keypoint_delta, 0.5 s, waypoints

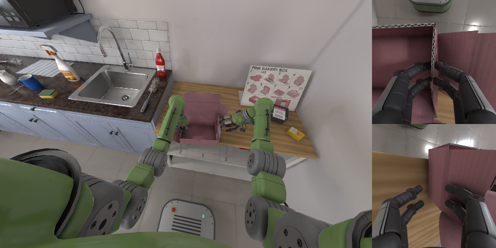R 246 648 471, -54 83 12, -84 -54 -1, 44, tips 19 -30 147, 18 30 147, -18 31 147, -18 -30 147. L -29 694 471, 7 100 0, -99 7 11, 0, tips 18 6 145, 18 -8 142, -18 -9 144, -18 4 142. Base. Camera 1537, 0 80 60, 100 0 0

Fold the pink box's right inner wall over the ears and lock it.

R473511502506504499498501499t500500500i500501500m500500500r500500500 L500504500500500499500500499t500484491i500513495m500515493r500484491 B500500500
